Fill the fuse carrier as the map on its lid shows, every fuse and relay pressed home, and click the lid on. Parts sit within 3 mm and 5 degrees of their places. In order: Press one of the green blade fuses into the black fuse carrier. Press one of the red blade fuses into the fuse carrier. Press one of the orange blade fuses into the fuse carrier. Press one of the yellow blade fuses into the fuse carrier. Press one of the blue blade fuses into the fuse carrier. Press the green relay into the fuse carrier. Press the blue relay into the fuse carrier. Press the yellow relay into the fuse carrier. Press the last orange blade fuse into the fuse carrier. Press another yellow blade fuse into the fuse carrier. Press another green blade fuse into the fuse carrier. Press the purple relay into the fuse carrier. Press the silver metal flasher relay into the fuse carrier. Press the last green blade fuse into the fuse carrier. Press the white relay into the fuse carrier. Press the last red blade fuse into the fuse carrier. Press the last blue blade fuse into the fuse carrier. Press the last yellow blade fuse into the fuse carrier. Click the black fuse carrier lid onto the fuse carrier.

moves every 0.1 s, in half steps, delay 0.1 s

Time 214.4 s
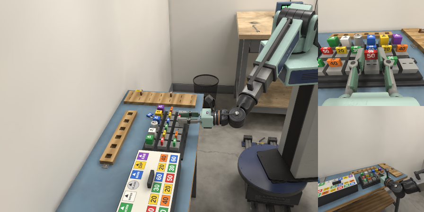C532 R514668489403508521521500598028e584652494

hold
R500504500
R500508500
R500512500
R500512500
R500514500
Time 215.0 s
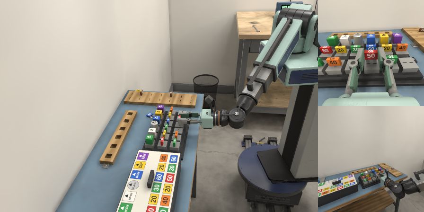C532 R514670489403508521521500598028e584653494

R500514500
R500516500
R498520500
R498524500499500496500
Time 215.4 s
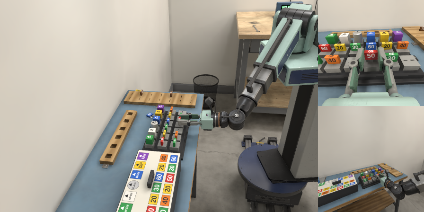C532 R514671489403508521521500598028e584654494

R498526500497500493500
R498528500498500491500
R498532500498500489500
R498532500498500489500
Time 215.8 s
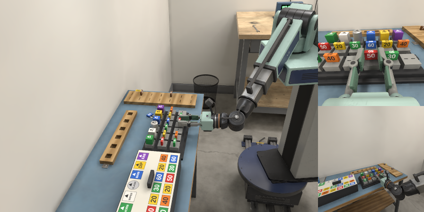C532 R514673489402508520520500598028e584656494

hold
hold
R498516500499500494500
R500508500499500496500
R500502500500500498500
